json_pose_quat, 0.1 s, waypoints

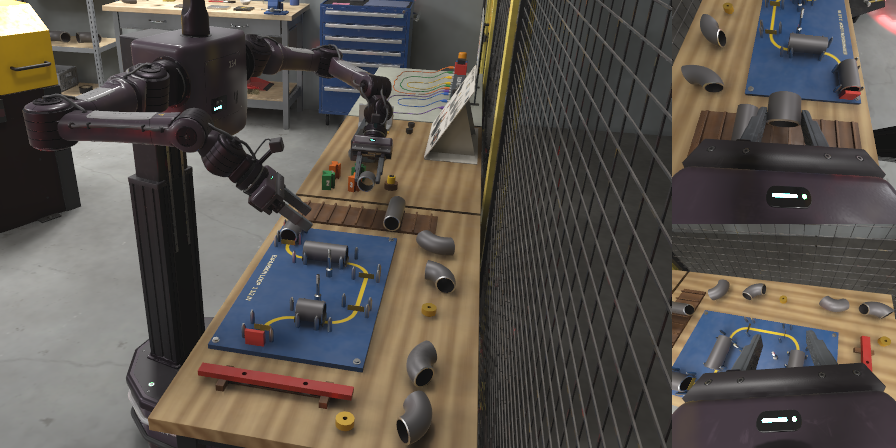R 555 -328 240, 66 38 -65, 50 -87 0, 63. L 487 170 129, 17 -69 -71, -97 -24 0, 48. Base. Camera 1113 -1360 818, -38 81 -45, 90 44 2
{"right": {"position": [0.555, -0.328, 0.240], "rotation": [0.107, -0.876, -0.236, -0.408], "gripper": 0.063}, "left": {"position": [0.487, 0.170, 0.129], "rotation": [0.236, 0.729, -0.568, 0.301], "gripper": 0.048}, "base": [0.000, 0.000, 0.000]}

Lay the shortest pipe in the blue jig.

{"right": {"position": [0.556, -0.332, 0.238], "rotation": [0.109, -0.877, -0.233, -0.406]}, "left": {"position": [0.487, 0.167, 0.130], "rotation": [0.235, 0.730, -0.566, 0.304], "gripper": 0.038}, "base": [0.017, -0.069, -0.006]}
